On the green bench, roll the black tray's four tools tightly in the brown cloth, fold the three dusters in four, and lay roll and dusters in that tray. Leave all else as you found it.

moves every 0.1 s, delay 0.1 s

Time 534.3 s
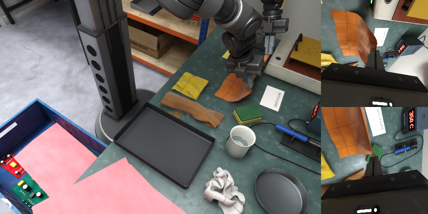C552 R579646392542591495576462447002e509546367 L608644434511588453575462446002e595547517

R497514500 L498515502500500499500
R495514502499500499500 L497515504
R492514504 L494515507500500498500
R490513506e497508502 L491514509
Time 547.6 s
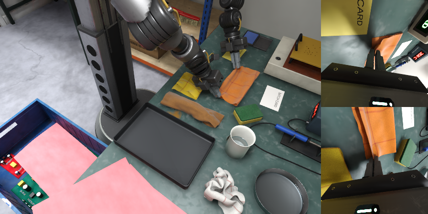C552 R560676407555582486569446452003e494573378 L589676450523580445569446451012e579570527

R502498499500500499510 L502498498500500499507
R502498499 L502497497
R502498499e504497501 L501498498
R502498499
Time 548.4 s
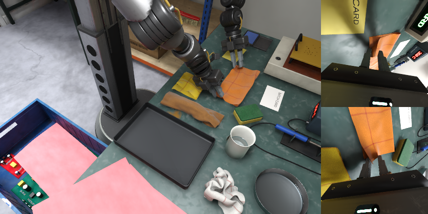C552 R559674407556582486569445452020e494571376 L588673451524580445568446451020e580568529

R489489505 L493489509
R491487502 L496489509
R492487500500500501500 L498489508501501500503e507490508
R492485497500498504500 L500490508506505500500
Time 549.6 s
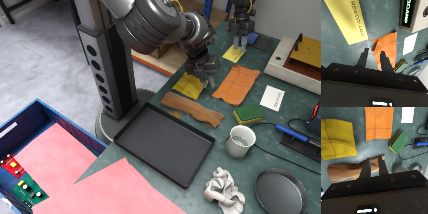C552 R544651397538592494587463467020e491554351 L590658463510595471540470413037e594548527

R486481470498492507500e496474477 L511486501510516501503
R486481466499492507500e493472475 L513486500510517501500
R487483466499492506500e490474477 L513487499510516501500
R492490478499495504500 L508492499506509500500
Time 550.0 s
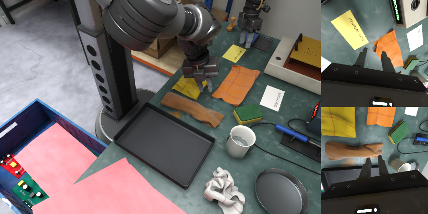C552 R539643385530595495592469477020e489546343 L595653463504598482520482404040e597542521

R497496492 L502497499502503500500
hold
hold
hold
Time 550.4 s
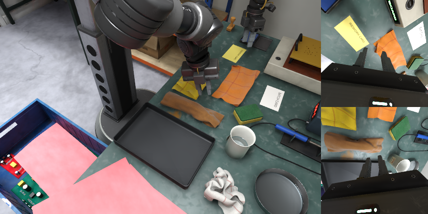C552 R537642382528596496594472480020e487542340 L596652463503599486515486402040e598539517

hold
hold
hold
L494503490500506500503
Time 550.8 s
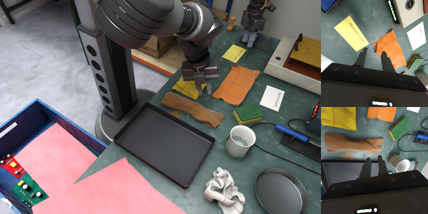C552 R537642382528596496594472480020e487542340 L596652463503599486515486402040e598539517

L488506480500512500506
L486508476500514501500e498503471
L487508477501514501507e497503472
L487509478501514500500
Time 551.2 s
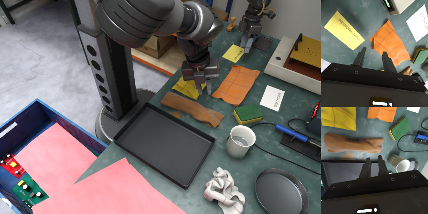C552 R537642382528596496594472480020e487542340 L591654455500599486499486401049e597541510

L487510482500514500503
L488511484500514501500
L490511485500514501500
L491512486500514501500
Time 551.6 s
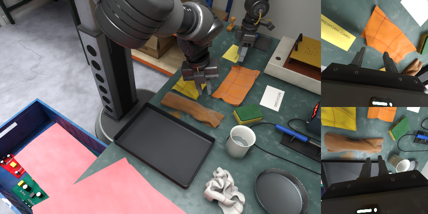C552 R537642382528596495594472480020e487542340 L585659446495599487476486404052e593545497

L492512488500514500505
L492513490500514500500
L493513492500514500500e490513488
L495515494500511500500e489515491
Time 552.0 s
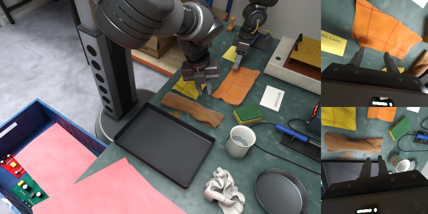C552 R537642382528596496594472480020e487542340 L582664442492599488459486410057e590547491

L495518496500507500500
L495520495499506499500
L495521497499506499500
L497517497499506499500e488515495
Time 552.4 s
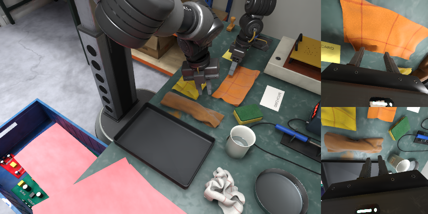C552 R537642382528596496594472480020e487542340 L580674440491599489447486416057e584556486

L498512500500506499500e491513499
L499506502
L501503505
L503501508
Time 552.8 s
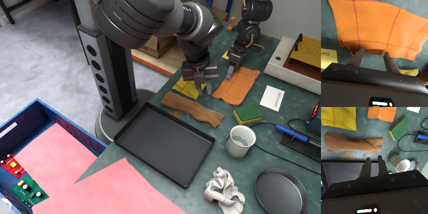C552 R537642382528596496594472480020e487542340 L580677440491599489443486419057e582559487

L505500510
L505500510
L506500511
L505500511
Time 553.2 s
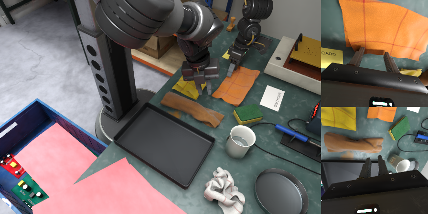C552 R537642382528596496594472480020e487542340 L582677444492599489443486419057e583559489

L504500510
L504500509
L505500509
L505500509
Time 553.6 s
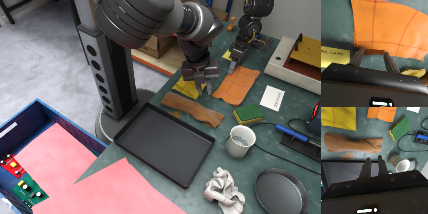C552 R537642382528596496594472480020e487542340 L584677449492599489443486419057e585558493

L505499509
L506495508
L508491506
L510488504
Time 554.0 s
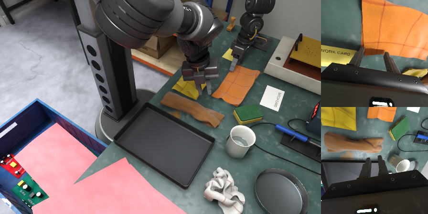C552 R537642382528596496594472480020e487542340 L587675452492599489443486419057e587556497

L511487502
L510487499501500499500
L512489497502500499500
L513490496503500499500
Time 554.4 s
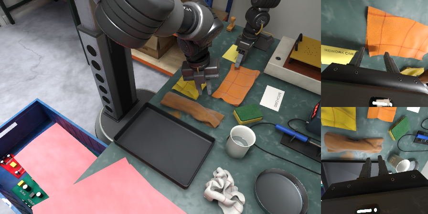C552 R537642382528596496594472480020e487542340 L592670452493599490443488419057e590552497

L515491493503500498500
L517491491503500498500
L517493491502500498500
L511495493
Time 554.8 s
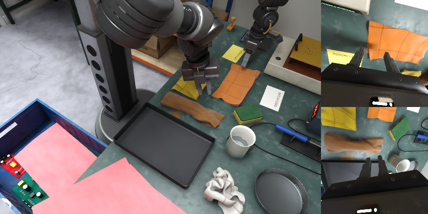C552 R537642382528596496594472480020e487542340 L598667449495600494442492419057e590550493

L504498498
hold
hold
hold
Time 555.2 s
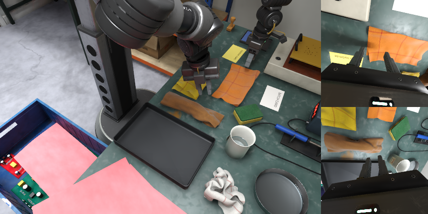C552 R537642382528596496594472480020e487542340 L600666448496600494442493419057e589549491

hold
L492508496500500501500
L485515493499500502500
L482516492497500502500
L486514494497500501500
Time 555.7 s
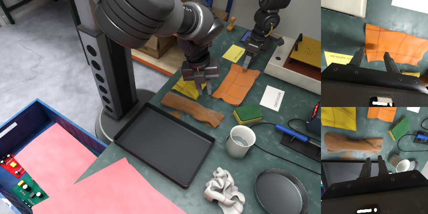C552 R537642382528596496594472480020e487542340 L595670446494600493442491419057e586554489

L490512495497500501500
L493511496497500502500
L497509498
L498508500
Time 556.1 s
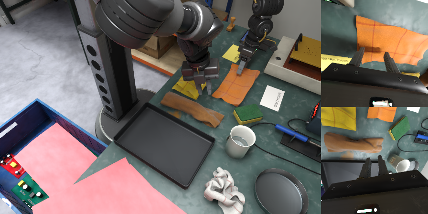C552 R537642382528596496594472480020e487542340 L592675444491599489443486419057e583558488

L500505500
L501504500
L502503499
L503501499
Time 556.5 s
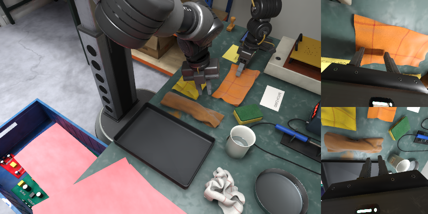C552 R537642382528596496594472480020e487542340 L592678444491599489443486419056e582560487

L504500498
L506501497
L506501497
L506500498
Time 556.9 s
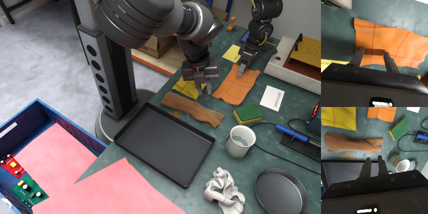C552 R537642382528596496594472480020e487542340 L593678443491599489443486419056e581560485

L506501498
L505500498
L503496498
L502493500
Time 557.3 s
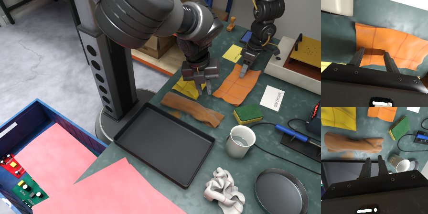C552 R537642382528596496594472480020e487542340 L595677442491599489443486419057e580560484

L502491501
L502492502
L504494505502500499500
L506496509503500498500
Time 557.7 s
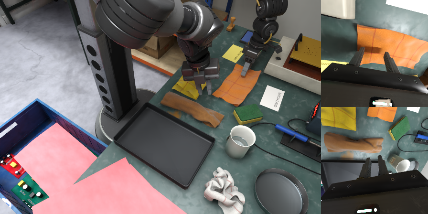C552 R537642382528596496594472480020e487542340 L597674443492599489443486419057e583557486

L507498512504500497500
L509499513504500497500
L506499508
L502499503
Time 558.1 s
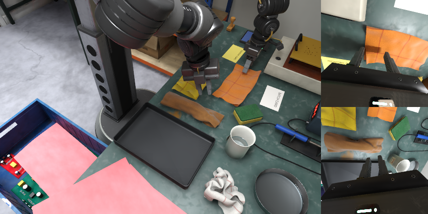C552 R537642382528596496594472480020e487542340 L599673447495600494442492419057e584556487

hold
hold
hold
L500503500
L501507500
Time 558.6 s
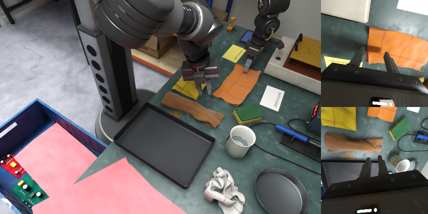C552 R537642382528596496594472480020e487542340 L600673448496600494442493419057e584556487

L501510500
L501511500
L500511500
L500508500
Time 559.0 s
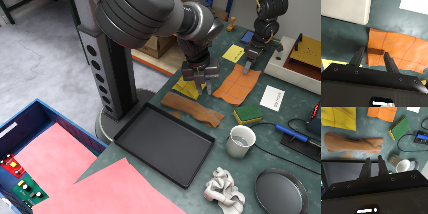C552 R537642382528596496594472480020e487542340 L601678448495600494442493419057e580560484

L500505500
L501502500500500500495
L500502499
L499502497499500501496
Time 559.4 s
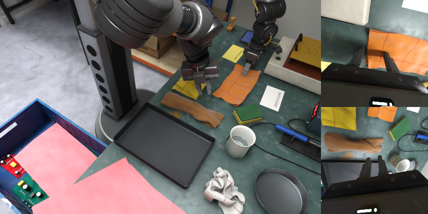C552 R537642382528596496594472480020e487542340 L601679448496600495442493419052e578562483

L498502497
L497501496498501501495
L497501495
L497502495498500501496
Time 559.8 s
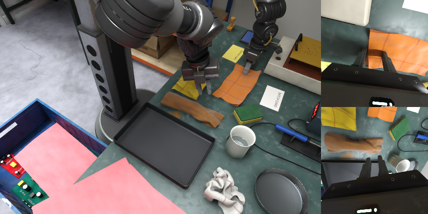C552 R537642382528596496594472480020e487542340 L600679448495600494442493419044e578561483

hold
L497502496498501502495
L496502495
L496502495498500502495
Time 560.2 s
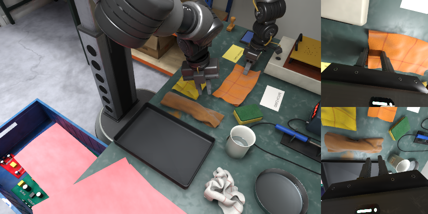C552 R537642382528596496594472480020e487542340 L600679447494600493442491419037e578562483

L496502494497500502500
L496502496497500502495
L496502495497501502500
L496502496497501502495
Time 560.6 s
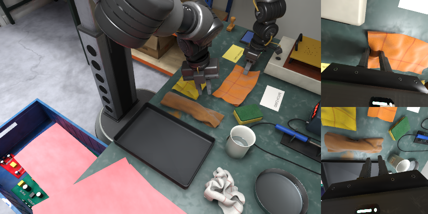C552 R537642382528596496594472480020e487542340 L599679446493599491443489419029e578562484

L496502495
L496502496499500501494
L496503495
L497502496499500501494
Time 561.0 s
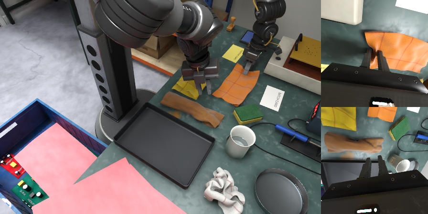C552 R537642382528596495594472480020e487542340 L599679445492599490443487419020e578562483

L496503495
L497502496499500501495
L496503495
L496503496499500501497
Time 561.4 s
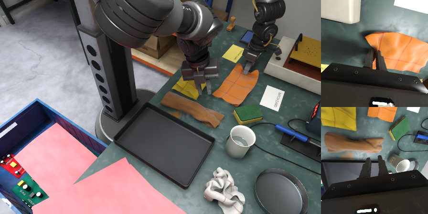C552 R537642382528596495594472480020e487542340 L598679444492599490443487419010e578562483

hold
L497502497499501501497
hold
hold
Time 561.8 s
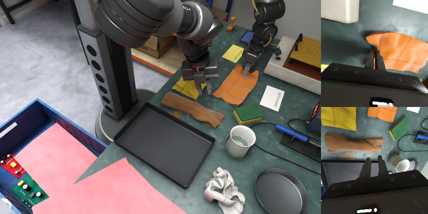C552 R537642382528596495594472480020e487542340 L598679444492599489442487419005e578562483

hold
hold
L497502497499500500504
hold
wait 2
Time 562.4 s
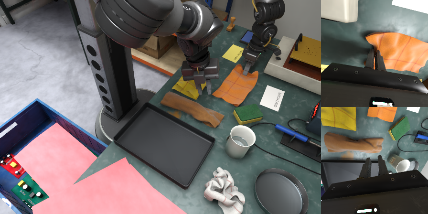C552 R537642382528596495594472480020e487542340 L598679443492599489443487419005e578562483

hold
R498496489499498500500 L497498496500500501500
R497491479497496500500 L496493495
R496489474497496500500 L497489496501500499500
R495490476497496500500 L497487496
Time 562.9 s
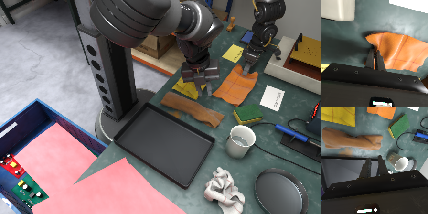C552 R536640377528596494594471483020e486540338 L597678442491599489443486419005e579561483

R496490477496495500500 L496487495
R496490477496495500503 L496487494501500500500
R496491477496495500500 L495487492
R497492478497495500500e492487491 L494486491501500500500e506487496
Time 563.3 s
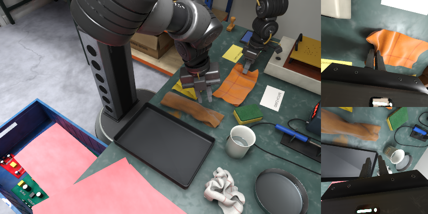C552 R534635367529595491595471491021e481535332 L595673440493599490442488419005e582557484

R497493479497496500500 L493485489e506487494
R497492480496496500500 L492486488501500500500
R496494482496495500500 L491489488
R498495482497495500500 L491491488501500499500
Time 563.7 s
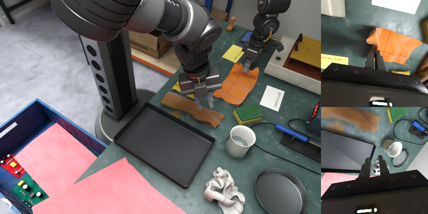C552 R533632357529595488596470500023e476529328 L592666435493599491442489419005e585551481

R498497483497496500500 L491493488
R498498484496496500500 L491495488
R497499486496496500500 L491497489501500500500
R498499487497497500503 L492497489
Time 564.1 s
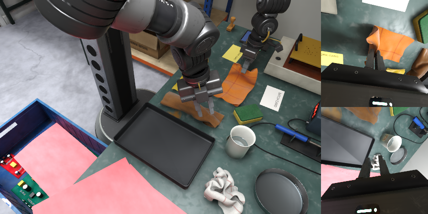C552 R532631350530594485595471508023e473527326 L588663430494599492442490419005e583550478

R499500487498497499500 L492498489501500499500
R499500487498497499500 L491499489
R498500487497497500500 L491502488
R498499487497497500500 L492504489
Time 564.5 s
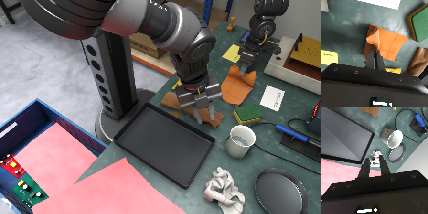C552 R531631344531593483595471514026e470526325 L584663425495600493442491419005e580550473

R499500488497497500500 L491506489501500499500
R499500488497497500500 L492508489
R498500489497497499500e497496498 L492509489
R498500488498497499500 L492509490
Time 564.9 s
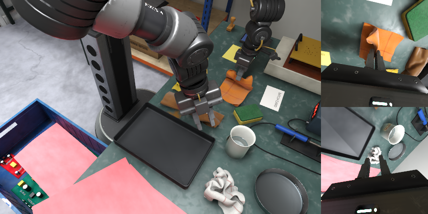C552 R531630340532593481594472519026e469526324 L581665421495600494442492419005e576553469

R499501489498497500500 L493508491501500499500
R499501490497497500500 L494508491
R499501491497497500500 L493507491
R499501491497497500503 L494506492
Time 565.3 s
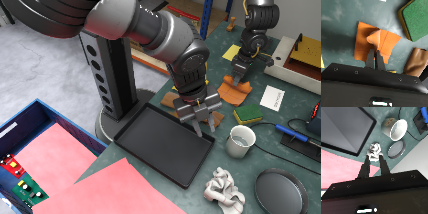C552 R530631334534592478593472525026e467525323 L577669416496600495442494419005e567557462

R499501492497497500500 L495506493501500499500
R499501492498497499500e492504498 L494507493
R500501492498497499500e490507498 L494506493
R499502492497497500500e492507499 L494505493501500499500
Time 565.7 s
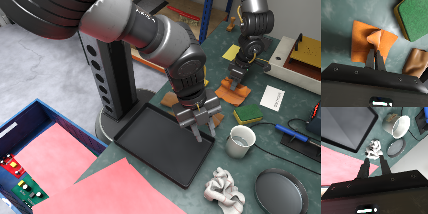C552 R530631331535591477591472530029e464526322 L575672413497600496442495419005e560560457

R500502494497497500500 L494506494
R500502495497497500500 L495505494e471510487
R500503496498497500500 L496505494e474510490
R500503497498497499500 L496503494501500499500e480507493
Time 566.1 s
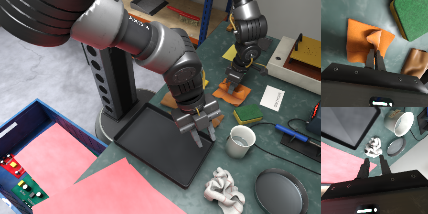C552 R529632328536590474590474535029e463527322 L572674410497600497442495419005e548564453

L497502496
hold
hold
hold
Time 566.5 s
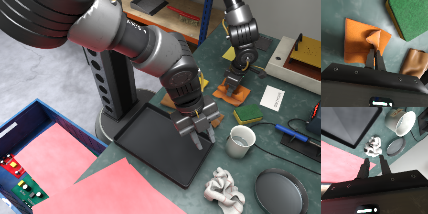C552 R529633327537589474589474538029e462528322 L571675409498600498442497419005e545565452

hold
hold
hold
L499500499499500500510e508497502
